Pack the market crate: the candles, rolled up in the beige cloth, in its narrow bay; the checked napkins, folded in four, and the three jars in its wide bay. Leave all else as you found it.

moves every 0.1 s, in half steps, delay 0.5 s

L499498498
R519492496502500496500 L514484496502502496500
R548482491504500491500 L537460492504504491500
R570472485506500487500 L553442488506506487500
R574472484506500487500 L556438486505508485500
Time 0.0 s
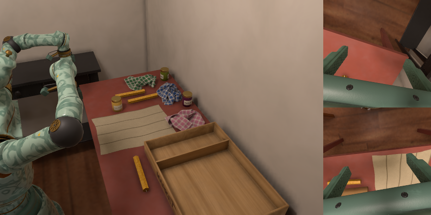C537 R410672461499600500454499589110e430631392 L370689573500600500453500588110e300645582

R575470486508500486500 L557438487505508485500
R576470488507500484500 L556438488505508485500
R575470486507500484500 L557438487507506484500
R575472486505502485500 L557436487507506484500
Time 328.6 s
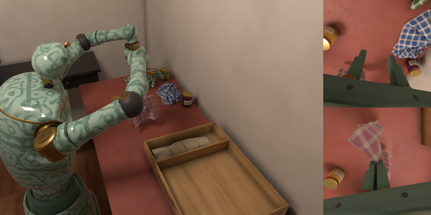C537 R474685508500600500534500406003e472638436 L467685577517596479593491536042e390650601

hold
hold
hold
hold
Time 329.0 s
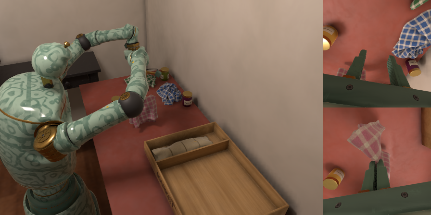C537 R474685508500600500534500406003e472639436 L467685577517596479593491536042e390650601

hold
hold
R513480486502510496500
R525464471503518494500
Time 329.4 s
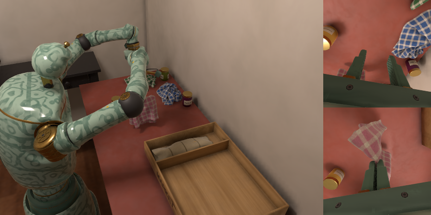C537 R474685508500600500534500406003e472639436 L467685577517596479593491536042e390650601

R531454466505522493500
R531454466503522494500
R532454467502524492500
R534458464502524492500
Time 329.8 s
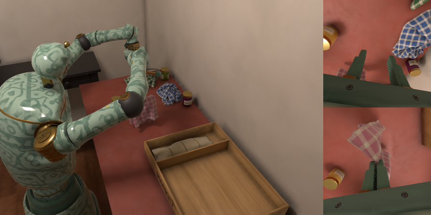C537 R474685508500600500534500406003e472639436 L467685577517596479593491536042e390650601

R544472456506526494500
R555486447510530494500
R563496442510532494500
R563496442509532492500
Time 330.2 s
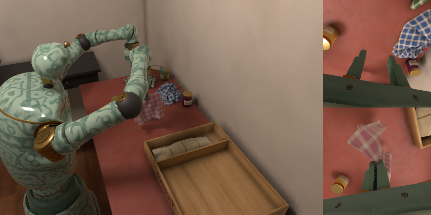C537 R482675500506600503516502401003e471633428 L467685577517596479593491536042e390650601

R563496442509532492500
R562496440510532494500
R562496440510532494500
R565496441510534494500
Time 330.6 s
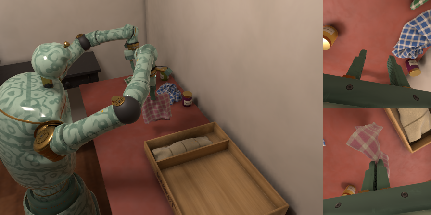C537 R493671490511599507496507400003e472633417 L468685577517596479593491536042e389650601

R563496442509534492500
R562496440509532492500
R562496440510532494500
R562496440510532494500
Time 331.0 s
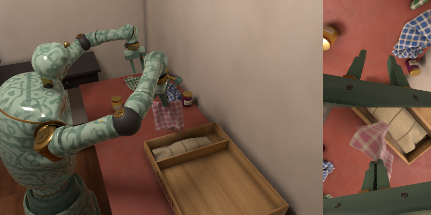C537 R506670477517598511474515405003e472636406 L467685577517596479593491536042e389650601

R564496439509532492500
R564496439511532491500
R564494439511534491500
R564496444512532493500
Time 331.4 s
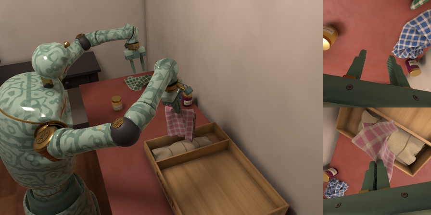C537 R519670465524596513453523415003e471639398 L467685577517596479593491536042e389650601

R567502463513528490500
R572508484517524485500
R575510493518520483500
R576510495519520482500
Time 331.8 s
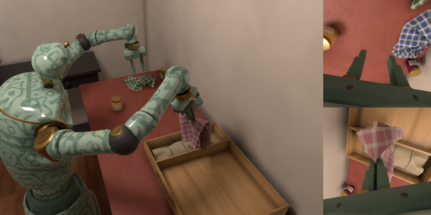C537 R531669454531594514438531428003e471641394 L467685577517596479593491536042e389650601

R576510495519520482500
R574510496519520482500
R574510496519520482500
R570512496519520484500
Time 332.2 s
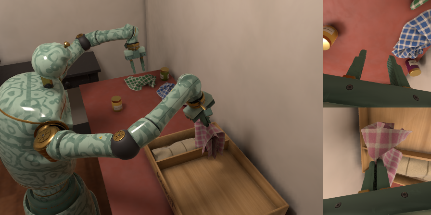C537 R548671447542589517428544447003e473646393 L467685577517596479593491536042e389650601

R548520500512512488500
R523528503506504494500
R507532505
R505534504
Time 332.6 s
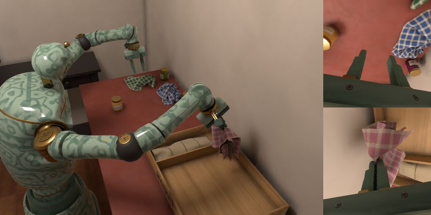C537 R564673446555581522427559465003e475652397 L467685577517596479593491536042e389650601

R505534504
R505532504
R502518503
R498506501
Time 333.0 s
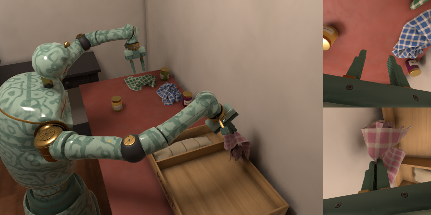C537 R571678445560577523428564473003e477655399 L468685577517596479593491536042e390650601

hold
R499498498
hold
hold
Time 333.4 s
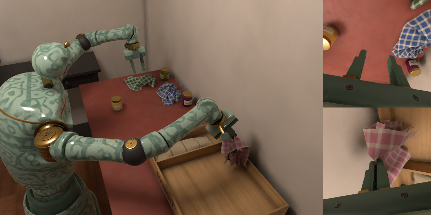C537 R572685446560577523428564473003e477659399 L468685577517596479593491536042e390650601

hold
hold
hold
R498496501
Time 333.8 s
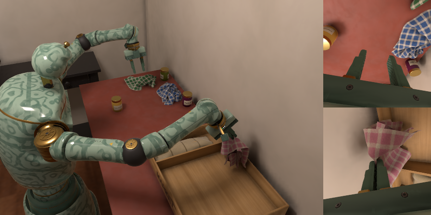C537 R572685446560577523428564473003e477659399 L467685577517596479593491536042e390650601

hold
hold
hold
hold
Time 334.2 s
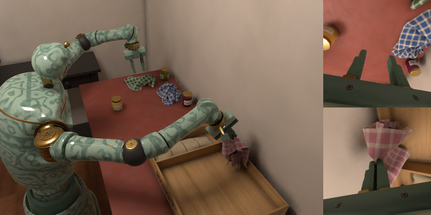C537 R572685446560577523428564473003e477659399 L467685577517596479593491536042e390650601

hold
hold
hold
hold
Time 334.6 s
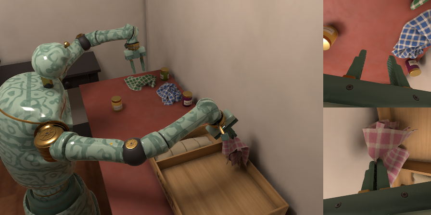C537 R572685446560577523428564473003e477659400 L467685577517596479593491536042e390650601

hold
hold
hold
hold
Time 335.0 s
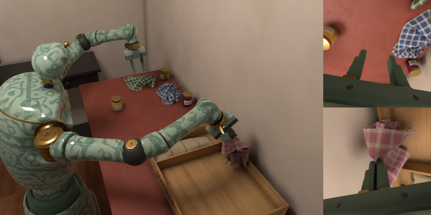C537 R572685446560577523428564473003e477659400 L467685577517596479593491536042e390650601

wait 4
R488510495
R476520491
R471524487
R472524488499500503500
R473524490
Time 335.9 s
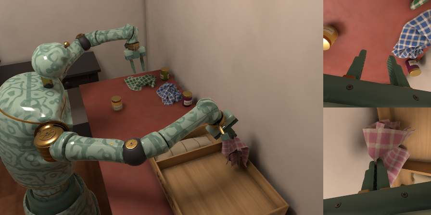C537 R572685446560577523428564473003e477659400 L467685577517596479593491536042e390650601

R472526488
R467530487
R461536486
R459538485
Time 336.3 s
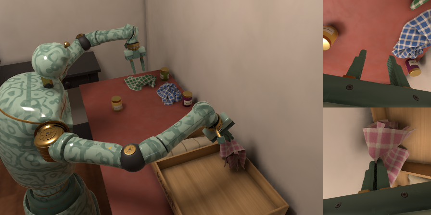C537 R568689445560577523428564473003e475662392 L467685577517596479593491536042e390650601

R458540483
R459540482
R459540482
R459540485
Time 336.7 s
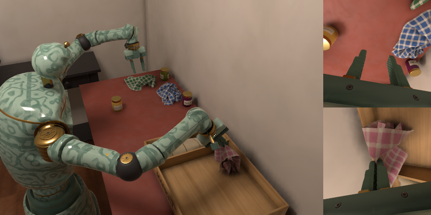C537 R562695442559577522428563472003e472665385 L467685577517596479593491536042e390650601

R459538485
R461536486
R466530485
R467530487502498499500
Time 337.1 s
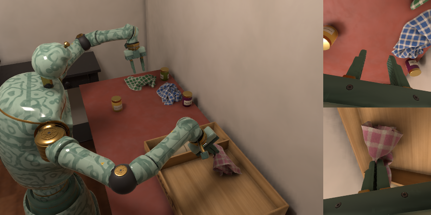C537 R553704439559577522428563472003e468669376 L467685577517596479593491536042e390650601

R468528489
R468530489
R471528489
R480516493
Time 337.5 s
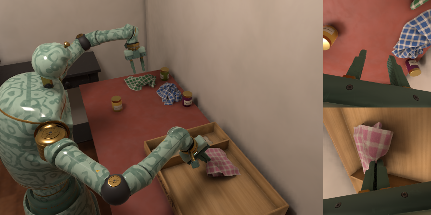C537 R545712436559578522427563472003e463672370 L467685577517596479593491536042e390650601

R491506496
hold
hold
hold
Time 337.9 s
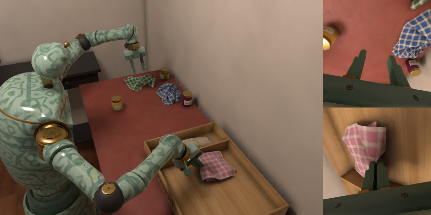C537 R540717434560577523428564472003e460674366 L467685577517596479593491536042e390650601

hold
hold
R495498499501500497519
R488500495
R482498492
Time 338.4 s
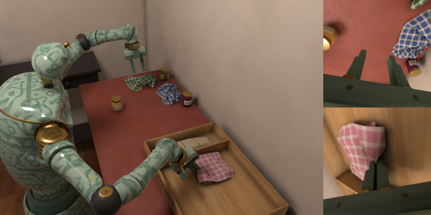C537 R537720433559577523428564472003e458674364 L467685577517596479593491536042e390650601

R477492493
R476484491499502503500
R476474491499500505500
R478470490499500505500
R481468491497500506500
R493456488495500512500
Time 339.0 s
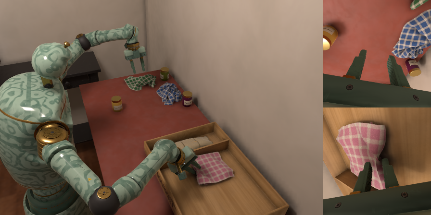C537 R535719432560576523429565473022e456674362 L467685577517596479593491536042e390650601

R510440485492500518500
R516432484491502524500e527464526
R517432485491502524500
R516430484491500524500
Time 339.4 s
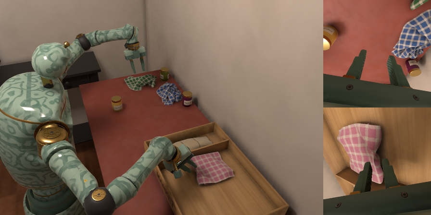C537 R530714430558578522427562472022e454672360 L467685577517596479593491536042e390650601

R516430484491500524500
R516430484490500522500
R516432484488502523500
R516432484488502523500
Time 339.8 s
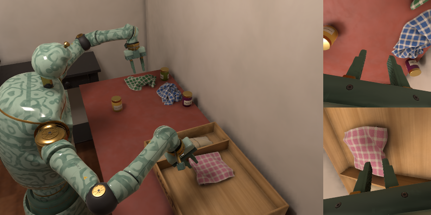C537 R531702427547586518419550470022e459665365 L468685577517596479593491536042e390650601

R514434485490500522500
R510456489494500513500
R504482495
hold
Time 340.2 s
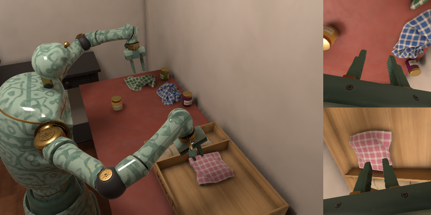C537 R535688424532594513412534466022e465657374 L468685577517596479593491536042e390650601

R499500498
R495498503501500502528 L503502498500500500493
R471496526504500507500 L528518488504494502500
R448494549507498512500 L553538476510486506500e556496472
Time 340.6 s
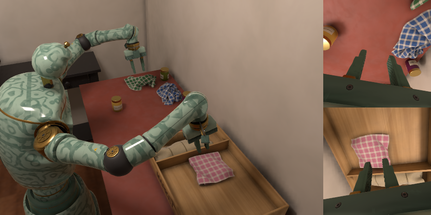C537 R537677422519598508409521465022e468649382 L467685577517596479593491536042e390650601

R435492563511498515500 L568548470513482506500e570496461
R433492564512498516500 L571548468513482506500e577498453
R432490565513498518500 L570546469513482506500
R431492564513498518500 L568548470513484506500
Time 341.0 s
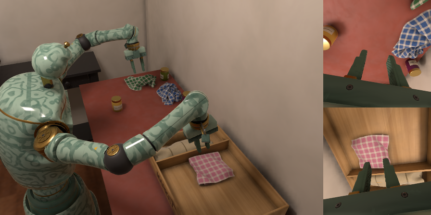C537 R537677422518598508409520465050e468649382 L468685577517596479593491536035e392650600

R435498552517498518500 L558546476510488506500
R437508539523498516500 L546542480507490505500
R439512531526498517500 L539538484506492503500
R438512529527498519500 L540540486505494501500
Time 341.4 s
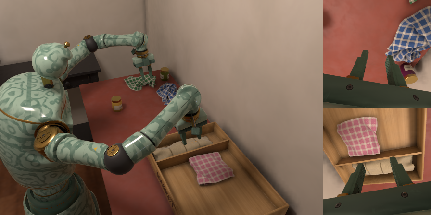C537 R524676435508599515407513465050e469649383 L482695571513599489588493546035e407650591

R438512529527498519500 L541540487504494502500
R439512531527500519500 L541540487505494504500
R439510531527500519500 L540538486506494503500
R443510526526498517500 L536536486505494501500
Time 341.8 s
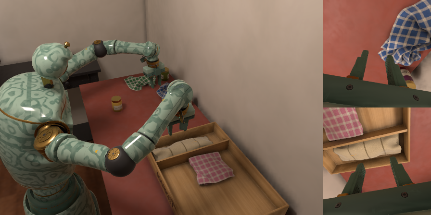C537 R511676445497596528407507465050e468654380 L493704566509600497584494553035e419654580

R462506518518498510500 L523524491503496501500
R483500507
hold
hold
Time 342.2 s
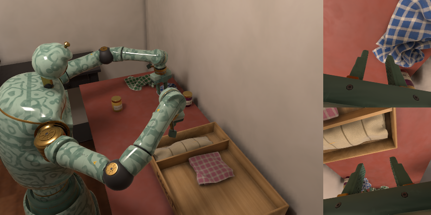C537 R499679451485588545406502465050e466662374 L502713563506600500582495556035e428659568

hold
hold
R499500498
R500502500
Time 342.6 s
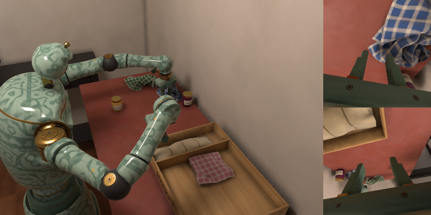C537 R493680454480582553407500464050e465665372 L506717562504600502581495558035e431662562

hold
R500500500
hold
hold
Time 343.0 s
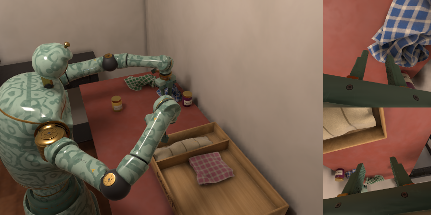C537 R493680454480582553407500464050e465665372 L506717562505600502581495558035e431662563

L503516498500508500500
L507532496501516502500
L506542494501522502500
L507538496501520502500
L503528498500514500500
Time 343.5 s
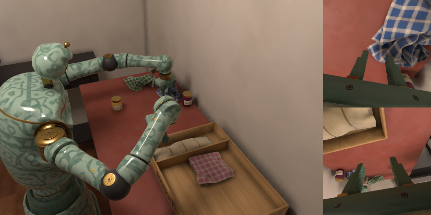C537 R493680454479582553407500464050e465665372 L506717562505600502581495558035e431662563

L502516499
L500510500
L499508498
L499506498
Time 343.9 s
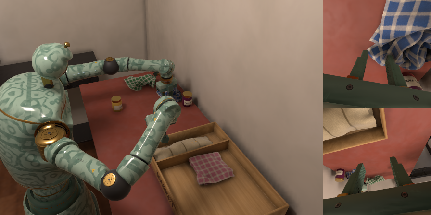C537 R493680454480582553407500464050e465665372 L507724561504600502588496547035e433667558

hold
hold
L500504500500500500497
hold
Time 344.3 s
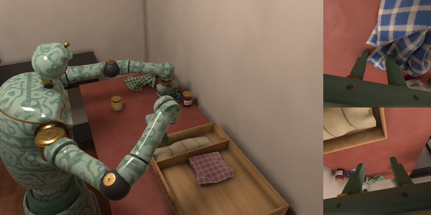C537 R493680454480582553407500464050e465665372 L508727561504600502589496545035e433669558

L498502501500500500497
hold
L500502500500500500497
hold
L500502500500500500497
